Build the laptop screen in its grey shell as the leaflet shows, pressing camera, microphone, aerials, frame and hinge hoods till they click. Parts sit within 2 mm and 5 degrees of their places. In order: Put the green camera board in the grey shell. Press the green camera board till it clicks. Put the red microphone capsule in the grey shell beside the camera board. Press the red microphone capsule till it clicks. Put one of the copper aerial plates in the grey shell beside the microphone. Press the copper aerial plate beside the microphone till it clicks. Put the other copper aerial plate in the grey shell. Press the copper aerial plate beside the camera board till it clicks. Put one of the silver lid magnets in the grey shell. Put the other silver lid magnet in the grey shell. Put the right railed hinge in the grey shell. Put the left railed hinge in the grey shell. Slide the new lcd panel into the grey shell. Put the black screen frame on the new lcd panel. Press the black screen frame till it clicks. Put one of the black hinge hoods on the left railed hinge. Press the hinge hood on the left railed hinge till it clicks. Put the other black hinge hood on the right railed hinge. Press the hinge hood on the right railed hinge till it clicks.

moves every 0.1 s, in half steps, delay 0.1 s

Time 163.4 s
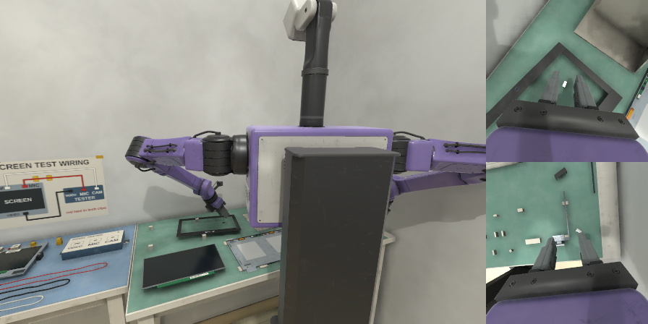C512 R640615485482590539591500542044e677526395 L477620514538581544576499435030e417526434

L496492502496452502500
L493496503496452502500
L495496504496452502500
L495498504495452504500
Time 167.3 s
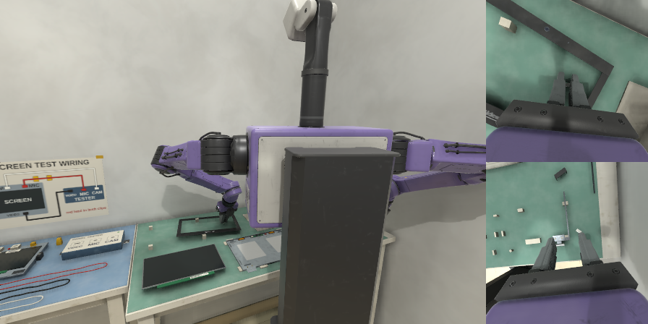C512 R640615485482590539591500542044e677526395 L475629515476590538584500554013e430536451

L500462500
L500470500
L499482502
hold
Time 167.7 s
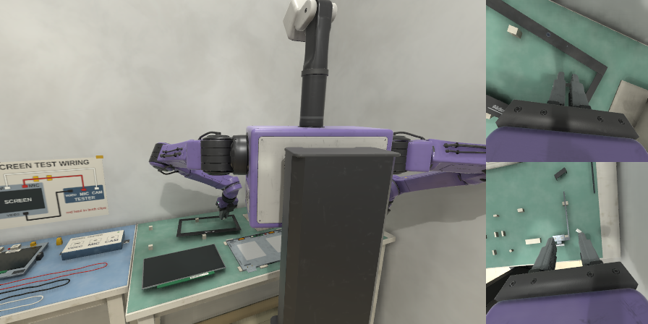C512 R640615485482590539591500542044e677526395 L475623515476590538584500554013e429534450

L500498500
hold
hold
L507492478500502500500
L513484456500506500500
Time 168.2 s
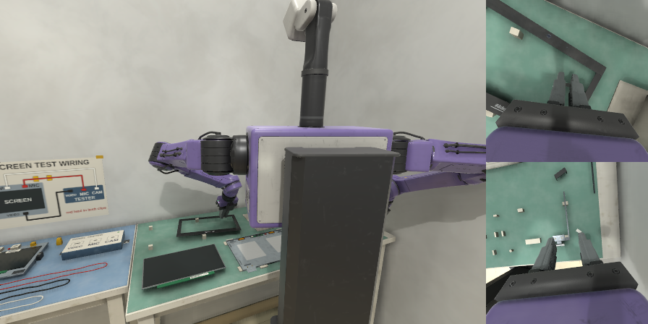C512 R640615485482590539591500542044e677526395 L475623515476590538584500554013e428533450

L524476425500510500500
L528474404499512502500e472492466
L533480388499512502500
L535490385499514502500
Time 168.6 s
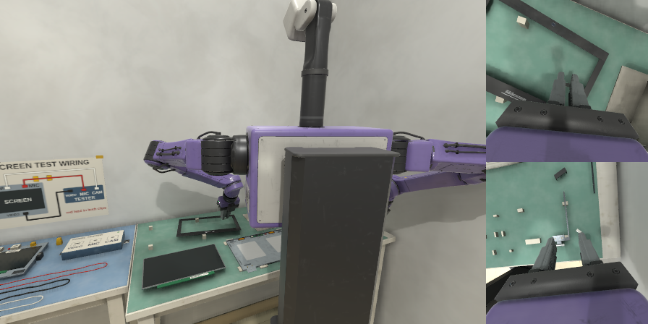C512 R640615485482590539591500542044e677526395 L478619503478589539587500549013e424532445

L534502387500514500500
L534508394500514500500
L528514407498512499500
L524518421498508499500
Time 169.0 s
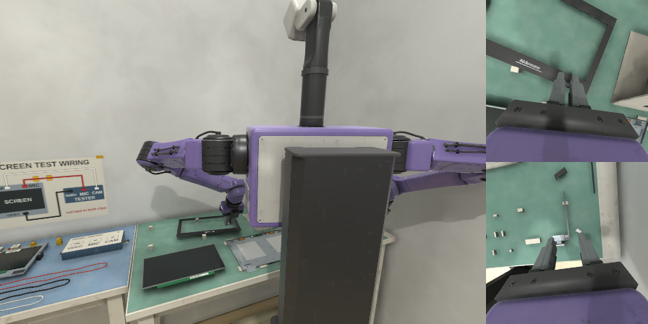C512 R640615485482590539591500542044e677526396 L484619484481589541591500542013e422533441

L517522440500506500500
L514524455500506500500
L508526472
L505524484
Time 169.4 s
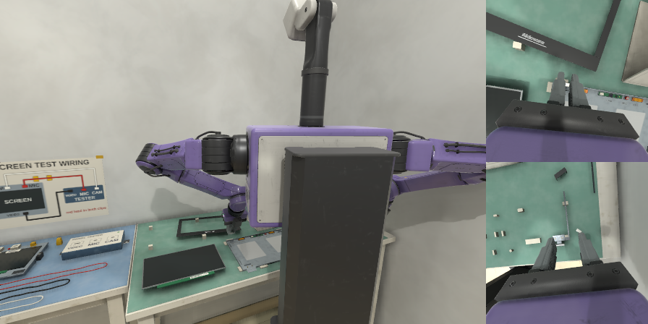C512 R640615485482590539591500542044e677526396 L487622473483589541593500538013e423535442

L502518494
L501512498
hold
hold
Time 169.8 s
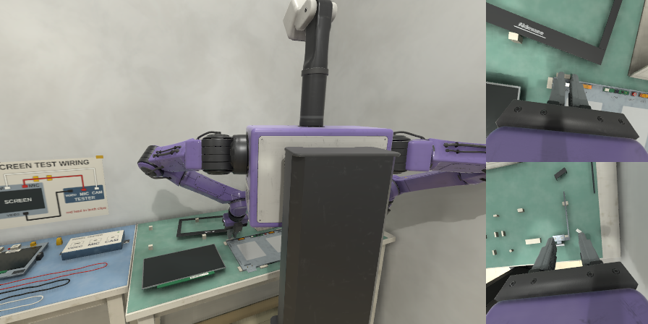C512 R640615485482590539591500542044e677526395 L488625472483590541593500537013e423537442

L500500500
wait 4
L500508500
L499514502
L499518502
L500514500
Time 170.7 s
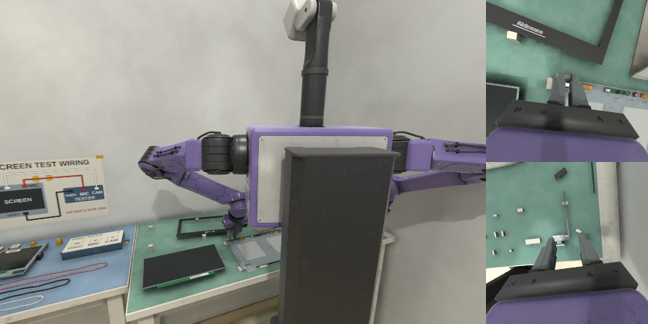C512 R640615485482590539591500542044e677526395 L488627472483590541593500537013e424537443

hold
L500504500499500502510
L500502500499500502504
hold
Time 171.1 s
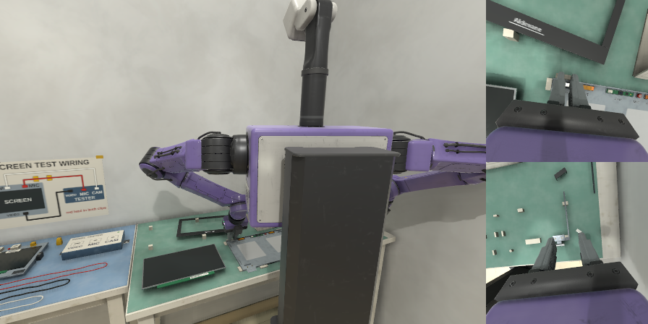C512 R640615485482590539591500542044e677526395 L488629472483590541593500537023e424538443

hold
L500498500
L500494500
L500490500
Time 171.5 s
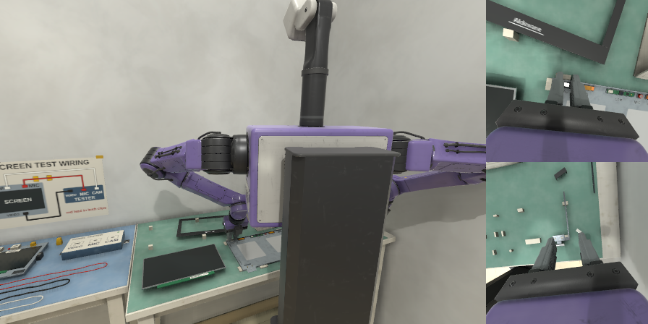C512 R640615485482590539591500542044e677526396 L488628472483590541593501537017e424538443

L500486500
L500484500
L500486500
L500490500500500500511
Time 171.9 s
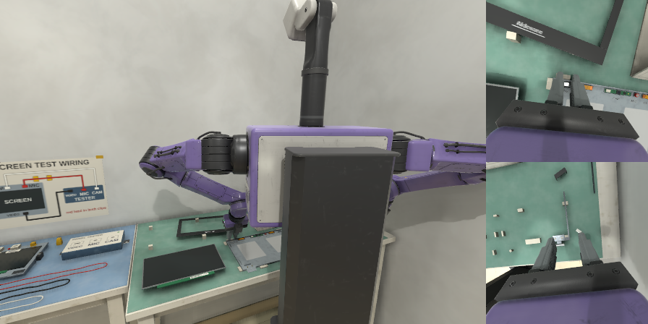C512 R640615485482590539591500542044e677526396 L488626472483590541593501537017e424537443

L500494500
hold
L500498500
hold
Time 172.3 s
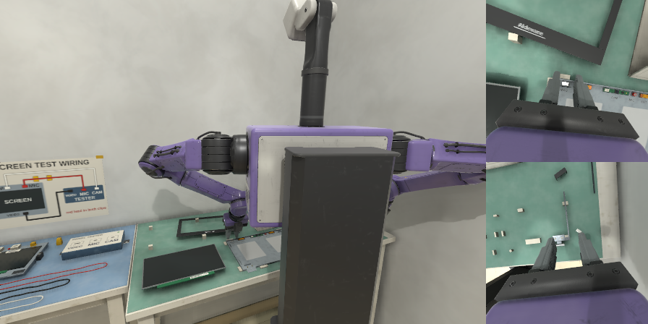C512 R640615485482590539591500542044e677526396 L488625472483590541593501537028e424536443

hold
R502502504500506500486 L483482501497508498516
R505506508500516500500 L463468503492516497500
R509508513500528500500 L437460510489526495500
R509510515500536500500 L420464514486532496500
R511510516498538499500 L411474510487538494500
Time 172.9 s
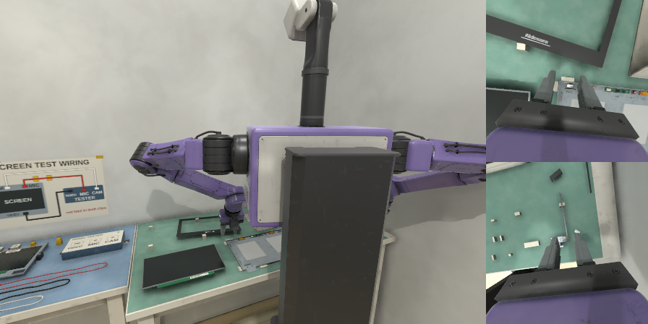C512 R641616487486590540595500533030e677526397 L481620473488592538596501528044e415530428

R512512519498540499500 L407482501490540496500
R513512517498540499500 L406490495495542497500
R512512519500542500500 L405494497500542500500
R513512517500542500500 L405494501503542499500
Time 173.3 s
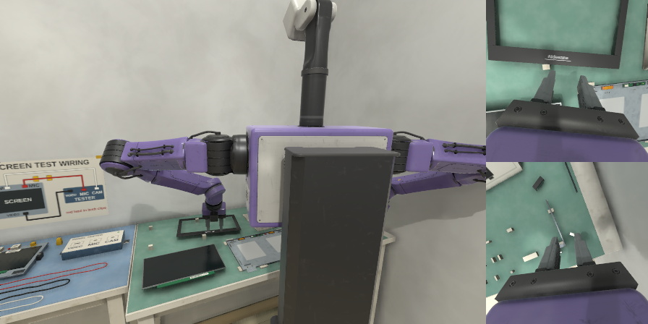C512 R642618490496591541600500510030e678528402 L465617474499594534600500505044e410528402

R513512517500542500500 L407494505504540500500
R513512517500540500500 L413494506507538500500
R513514517500540500500 L421494505510534499500e512492432
R509514515500534500500 L430492503511530498500
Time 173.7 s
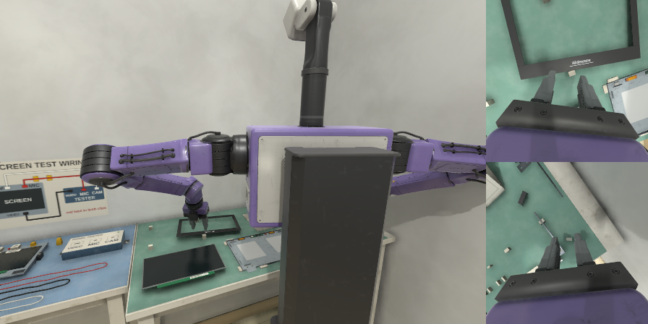C512 R645620493506591541599501485030e678528408 L450616474507593536598499482044e412528386

R507516511498526499500 L440492502511526498500
R503512507498514499500 L458494502
R502508504
R502504501500502500500
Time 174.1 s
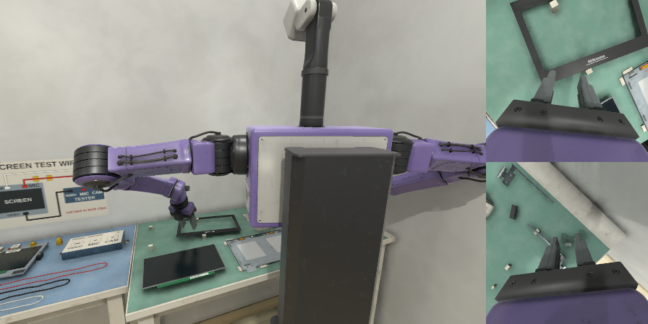C512 R646623495512591540596500471030e678528414 L441615475514591540595499468044e413527381

R501504498
hold
hold
hold
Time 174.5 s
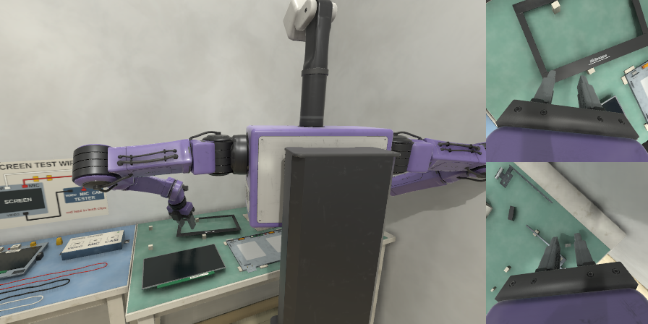C512 R646623495512591540596500471030e678528414 L440615475514591540595500468044e413527380

R497512501501502498493
R496526500
R497532498
R498530499
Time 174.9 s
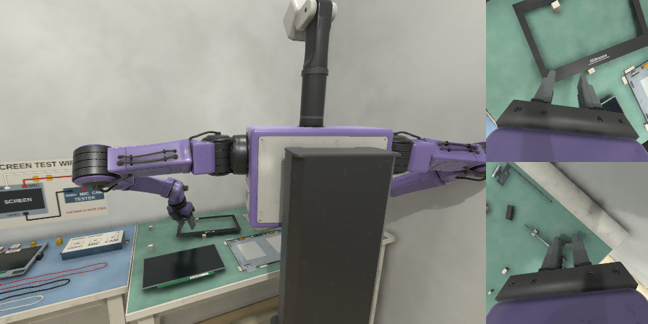C512 R645627495513591540595500470023e678528417 L440615475514591540595500468044e413527381

R500520500
R500514500
hold
hold
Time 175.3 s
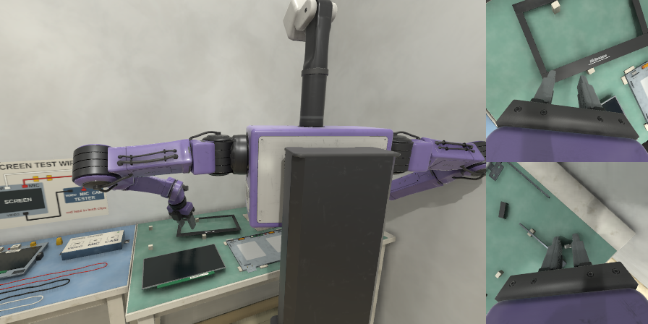C512 R645630495513591540595500470023e678528419 L440615475514591540595500468044e413527381

hold
R500500500500500500488
hold
hold
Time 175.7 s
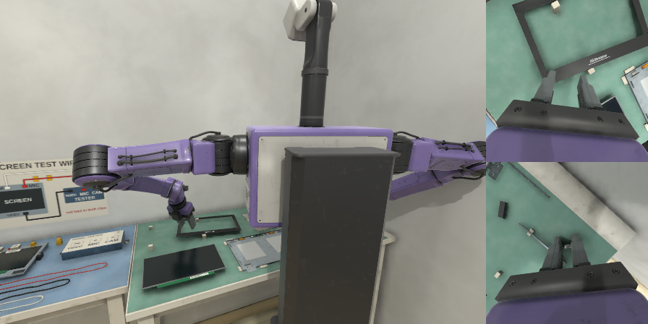C512 R645630495513591540595500470013e677528419 L440615475514591540595500468044e413527381

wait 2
R500494500500500500497
R500486500500500500506
R500472500
R500462500
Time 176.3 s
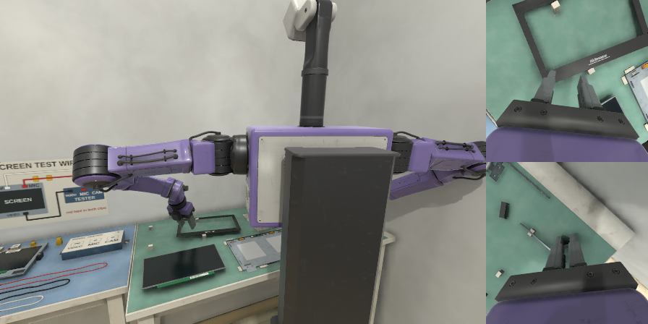C512 R645628495513591540595500470013e678528418 L440615475514591540595500468044e413527381

R500466500
R500476500
hold
hold
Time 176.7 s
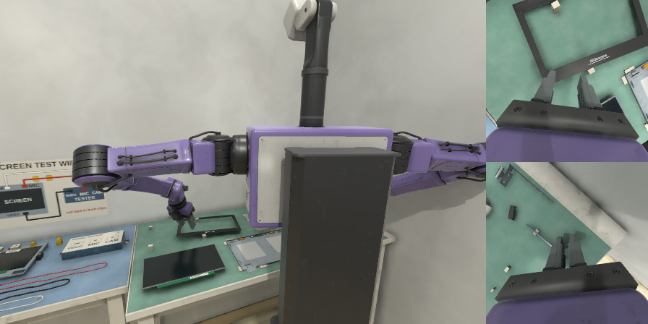C512 R645623495513591540595500470013e678528414 L440615475514591540595500468044e413527381

R500500500
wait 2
R477492499500496500500
R451486499500490500500
R413474499500484500500
